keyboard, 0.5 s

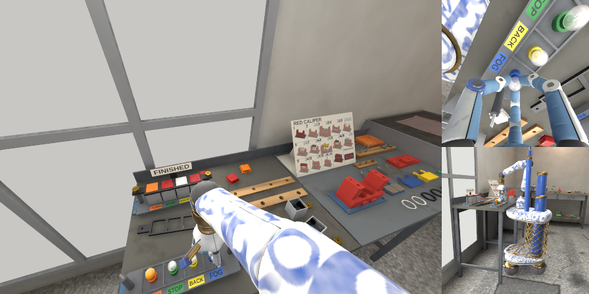R -29 537 217, 1 100 -2, -41 2 91, 17, tips 0 -16 145, 13 8 145, -15 8 144. Base. Head -4 34. Camera 1464, 0 56 83, 100 0 0

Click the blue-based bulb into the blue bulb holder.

> r8 x8 thumb 0 -31 19 index 36 21 31 middle -35 19 30
